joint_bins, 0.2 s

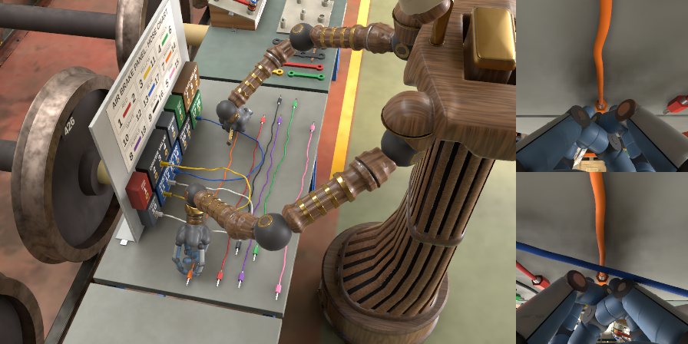R joints 27 74 -111 75 58 -94 102, 738 -287 10, 0 -57 -82, 71 -58 40, 0, tips 0 28 136, -29 2 100, 0 27 178, -27 -1 179. L joints 44 72 -110 77 50 -91 90, 733 460 11, -1 57 -82, -70 -59 -40, 0, tips 0 -28 134, -29 -2 100, 0 -27 178, -27 0 179. Torso joints 436. Base. Camera 221 1337 1705, 17 -62 -77, -98 -22 -4

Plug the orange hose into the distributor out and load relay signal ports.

128 128 128 127 128 128 128 0 128 128 128 128 128 128 128 128 128 128 128 128 128 128 128 127 128 128 128 0 128 128 128 128 128 128 128 128 128 128 128 128 128 128 128 128
